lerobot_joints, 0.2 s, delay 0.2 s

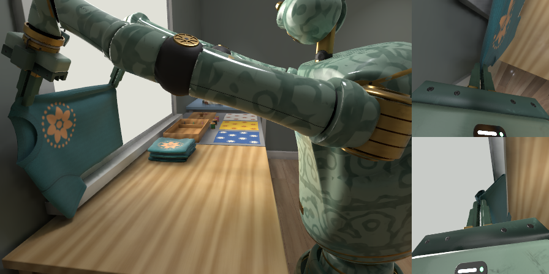R joints 125 10 -82 29 110 -101 -39, 781 -202 352, 49 -1 -87, -87 1 -49, 5. L joints 121 8 -65 30 97 -105 -38, 783 186 351, 50 -1 -86, -86 0 -50, 5. Torso joints 178. Base. Camera 320 683 419, 15 -95 -27, -99 -15 -1
{"right_j1.pos": 125.2, "right_j2.pos": 9.6, "right_j3.pos": -81.6, "right_j4.pos": 28.8, "right_j5.pos": 109.7, "right_j6.pos": -101.0, "right_j7.pos": -39.1, "right_grip.pos": 4, "left_j1.pos": 121.0, "left_j2.pos": 7.8, "left_j3.pos": -65.0, "left_j4.pos": 29.6, "left_j5.pos": 96.6, "left_j6.pos": -105.1, "left_j7.pos": -37.9, "left_grip.pos": 4, "t1.pos": 177.5, "forward.pos": 0.0, "left.pos": 0.0, "turn_left.pos": 0.0}

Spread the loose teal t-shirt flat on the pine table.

{"right_j1.pos": 124.8, "right_j2.pos": 19.6, "right_j3.pos": -85.6, "right_j4.pos": 48.8, "right_j5.pos": 111.7, "right_j6.pos": -100.4, "right_j7.pos": -29.1, "right_grip.pos": 6, "left_j1.pos": 117.1, "left_j2.pos": 14.8, "left_j3.pos": -65.3, "left_j4.pos": 47.0, "left_j5.pos": 99.2, "left_j6.pos": -109.8, "left_j7.pos": -26.7, "left_grip.pos": 6, "t1.pos": 178.8, "forward.pos": 0.0, "left.pos": 0.0, "turn_left.pos": 0.0}
